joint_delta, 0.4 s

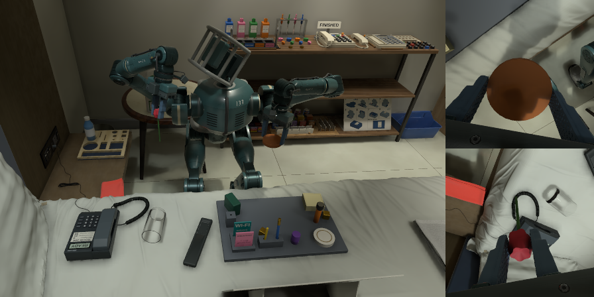R joints 155 44 -112 91 118 -115 89, 382 -286 942, 20 -21 -96, 75 67 1, 27. L joints 137 46 -103 111 126 -92 17, 368 162 813, 9 -9 -99, -73 -68 0, 78. Torso joints 17. Base. Camera 1438 -186 1547, -80 11 -59, 11 99 4

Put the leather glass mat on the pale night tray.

R500500500500500500500499 L500500500500500501500497 B500497467
